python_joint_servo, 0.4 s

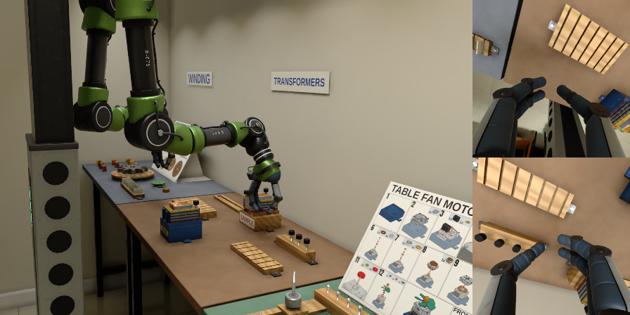R joints -13 -2 94 -36 -83 -103, 464 -189 945, -3 4 -100, -47 88 5, 20, tips 0 -19 146, 12 18 146, -12 18 146. L joints 38 -17 117 39 -111 84, 305 320 1001, -5 -1 -100, 35 -94 -1, 17, tips 0 17 146, 12 -16 147, -12 -16 147. Torso joints 833. Base. Camera -216 -1375 1340, 44 88 -17, 90 -44 2
right.servo_j([-0.231, -0.039, 1.644, -0.628, -1.449, -1.802])
right.gripper.move(0.020)
right.move_thumb(0.000, -0.019, 0.146)
right.move_index(0.012, 0.018, 0.146)
right.move_middle(-0.012, 0.018, 0.146)
left.servo_j([0.670, -0.300, 2.038, 0.687, -1.934, 1.468])
left.gripper.move(0.017)
left.move_thumb(0.000, 0.017, 0.146)
left.move_index(0.012, -0.016, 0.147)
left.move_middle(-0.012, -0.016, 0.147)
torso.move(0.833)
base.move(0.000, 0.000, 0.000)

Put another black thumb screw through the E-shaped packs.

right.servo_j([-0.067, 0.135, 1.358, -0.652, -1.356, -1.725])
right.gripper.move(0.019)
right.move_thumb(0.000, -0.018, 0.145)
right.move_index(0.012, 0.018, 0.147)
left.servo_j([0.672, -0.302, 2.039, 0.687, -1.935, 1.466])
left.move_thumb(0.000, 0.018, 0.146)
left.move_index(0.012, -0.017, 0.147)
left.move_middle(-0.012, -0.017, 0.147)
